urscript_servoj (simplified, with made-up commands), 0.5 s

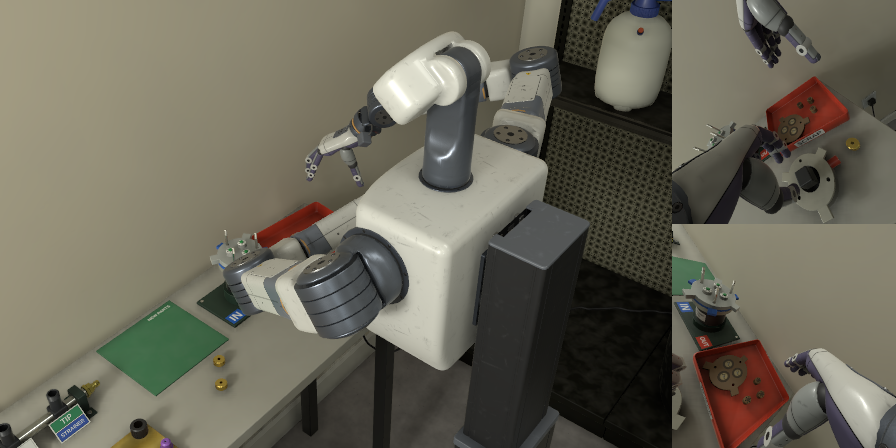R joints 93 73 -108 111 72 -39 20, 530 -308 185, 1 0 -100, 90 44 0, 96, tips 15 -12 123, 21 106 124, 4 106 126, -13 107 121, -28 104 102. L joints 55 -12 -91 91 19 -103 96, 393 -198 110, 0 0 -100, -100 -1 0, 37, tips 15 -21 124, 24 -73 125, 6 -73 126, -10 -40 66, -22 -39 60. Torso joints 765. Base. Camera -473 859 1227, 52 -60 -61, -76 -65 -1
right: servoj([1.6175, 1.2689, -1.8915, 1.9380, 1.2631, -0.6830, 0.3495])
right: rq_move(0)
right: set_thumb([0.015, -0.012, 0.123])
right: set_index([0.021, 0.106, 0.124])
right: set_middle([0.004, 0.106, 0.126])
right: set_ring([-0.013, 0.107, 0.121])
right: set_little([-0.028, 0.104, 0.102])
left: servoj([0.9613, -0.2162, -1.5879, 1.5943, 0.3316, -1.7982, 1.6711])
left: rq_move(155)
left: set_thumb([0.015, -0.021, 0.124])
left: set_index([0.024, -0.073, 0.125])
left: set_middle([0.006, -0.073, 0.126])
left: set_ring([-0.010, -0.040, 0.066])
left: set_little([-0.022, -0.039, 0.060])
set_torso([0.765])
set_base([0.000, 0.000, 0.0000])

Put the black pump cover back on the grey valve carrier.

right: servoj([1.6150, 1.2950, -1.8955, 1.9245, 1.2917, -0.6706, 0.3042])
right: set_little([-0.028, 0.104, 0.103])
left: servoj([0.9169, -0.2228, -1.5875, 1.5618, 0.2826, -1.7764, 1.6535])
left: rq_move(156)
left: set_thumb([0.015, -0.020, 0.124])
left: set_index([0.024, -0.073, 0.126])
left: set_middle([0.006, -0.072, 0.125])
left: set_ring([-0.010, -0.040, 0.067])
left: set_little([-0.022, -0.039, 0.059])
set_base([0.000, 0.000, 0.0001])
